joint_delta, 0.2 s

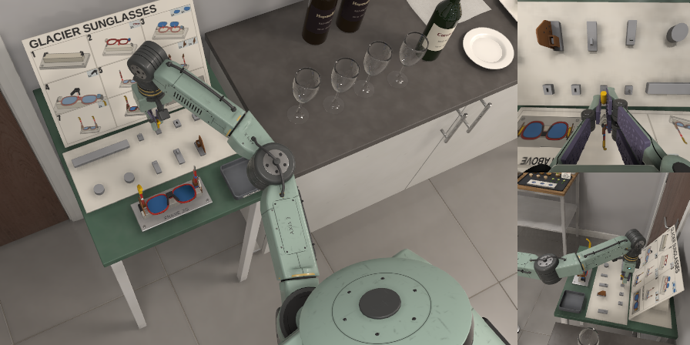R joints 31 103 -83 51 95 -104 32, 882 -51 54, 0 0 -100, 18 98 -1, 7. Torso joints 593. Camera 149 320 1372, 31 -34 -89, -61 -79 9

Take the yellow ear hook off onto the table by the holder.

R502494500506497504502493
